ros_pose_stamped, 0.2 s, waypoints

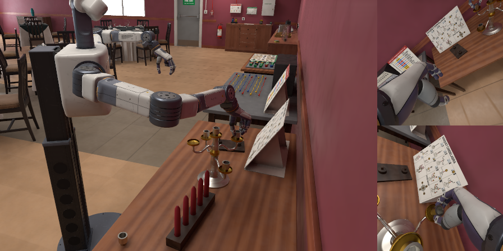R 672 -208 236, 0 0 -100, 95 32 0, 21, tips 14 29 124, 24 65 125, 6 65 124, -10 40 60, -21 40 55. L 429 399 373, 0 0 -100, -91 42 0, 55, tips 15 -12 125, 24 -82 125, 6 -82 126, -10 -40 66, -21 -39 59. Base. Camera 223 -1291 769, 19 90 -40, 98 -20 2
right_pose: {position: {x: 0.6722, y: -0.2081, z: 0.2356}, orientation: {x: -0.585, y: -0.811, z: 0.001, w: 0.001}}
right_gripper: {position: 0.0212}
right_thumb: {thumb_x: 0.0141, thumb_y: 0.0287, thumb_z: 0.1238}
right_index: {index_x: 0.0242, index_y: 0.0652, index_z: 0.1253}
right_middle: {middle_x: 0.0059, middle_y: 0.0646, middle_z: 0.1242}
right_ring: {ring_x: -0.0101, ring_y: 0.0403, ring_z: 0.0604}
right_little: {little_x: -0.0209, little_y: 0.0396, little_z: 0.0548}
left_pose: {position: {x: 0.4294, y: 0.3994, z: 0.3734}, orientation: {x: -0.537, y: 0.844, z: 0.001, w: 0.001}}
left_gripper: {position: 0.0553}
left_thumb: {thumb_x: 0.0147, thumb_y: -0.0121, thumb_z: 0.1247}
left_index: {index_x: 0.0241, index_y: -0.0822, index_z: 0.1254}
left_middle: {middle_x: 0.0064, middle_y: -0.0824, middle_z: 0.1256}
left_ring: {ring_x: -0.0102, ring_y: -0.0404, ring_z: 0.0660}
left_little: {little_x: -0.0212, little_y: -0.0394, little_z: 0.0592}
base: {forward: 0.0000, left: 0.0000, turn_left: 0.000}

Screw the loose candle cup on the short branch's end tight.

right_pose: {position: {x: 0.6731, y: -0.2076, z: 0.2357}, orientation: {x: -0.738, y: -0.675, z: 0.001, w: 0.001}}
right_gripper: {position: 0.0066}
right_thumb: {thumb_x: 0.0171, thumb_y: 0.0397, thumb_z: 0.1208}
right_index: {index_x: 0.0222, index_y: 0.0582, index_z: 0.1233}
right_middle: {middle_x: 0.0059, middle_y: 0.0616, middle_z: 0.1232}
right_ring: {ring_x: -0.0100, ring_y: 0.0413, ring_z: 0.0574}
right_little: {little_x: -0.0208, little_y: 0.0396, little_z: 0.0532}
left_pose: {position: {x: 0.4293, y: 0.3996, z: 0.3731}, orientation: {x: -0.536, y: 0.844, z: 0.001, w: 0.000}}
left_thumb: {thumb_x: 0.0146, thumb_y: -0.0121, thumb_z: 0.1248}
left_ring: {ring_x: -0.0103, ring_y: -0.0403, ring_z: 0.0660}
left_little: {little_x: -0.0216, little_y: -0.0394, little_z: 0.0585}
